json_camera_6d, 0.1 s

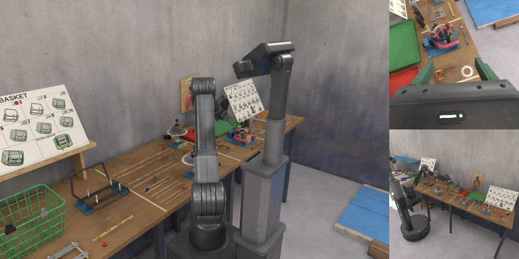R 189 -51 1691, 55 46 69, 58 39 -72, 87. Base. Camera 812, -1 -93 -38
{"arm": {"position": [0.189, -0.051, 1.691], "rotation": [0.599, -0.799, 0.054, 0.579, 0.385, -0.718], "gripper": 0.087}, "base": [0.000, 0.000, 0.000]}

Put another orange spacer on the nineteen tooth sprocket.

{"arm": {"position": [0.189, -0.051, 1.691], "rotation": [0.598, -0.800, 0.054, 0.579, 0.385, -0.718], "gripper": 0.087}, "base": [0.000, -0.062, 0.000]}
